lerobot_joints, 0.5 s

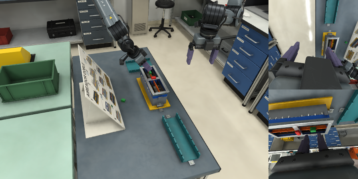R joints 32 67 -77 101 -44 11 3, 281 -261 995, -13 60 -79, -96 -28 -6, 29. L joints 25 -10 -42 88 22 -115 21, 461 -53 1154, 0 0 -100, 0 -100 0, 94. Torso joints 696. Base. Camera 1167 -388 1631, -74 4 -67, 5 100 1
{"right_j1.pos": 31.8, "right_j2.pos": 67.4, "right_j3.pos": -77.5, "right_j4.pos": 100.7, "right_j5.pos": -44.1, "right_j6.pos": 11.0, "right_j7.pos": 2.9, "right_grip.pos": 31, "left_j1.pos": 24.9, "left_j2.pos": -10.4, "left_j3.pos": -41.6, "left_j4.pos": 87.5, "left_j5.pos": 22.4, "left_j6.pos": -114.6, "left_j7.pos": 21.3, "left_grip.pos": 100, "t1.pos": 696.3, "forward.pos": 0.0, "left.pos": 0.0, "turn_left.pos": 0.0}

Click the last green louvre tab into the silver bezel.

{"right_j1.pos": 35.2, "right_j2.pos": 68.5, "right_j3.pos": -78.6, "right_j4.pos": 106.6, "right_j5.pos": -45.9, "right_j6.pos": -7.9, "right_j7.pos": -5.4, "right_grip.pos": 37, "left_j1.pos": 25.0, "left_j2.pos": -10.4, "left_j3.pos": -41.6, "left_j4.pos": 87.5, "left_j5.pos": 22.4, "left_j6.pos": -114.6, "left_j7.pos": 21.3, "left_grip.pos": 100, "t1.pos": 696.2, "forward.pos": -0.1, "left.pos": 0.0, "turn_left.pos": 0.0}
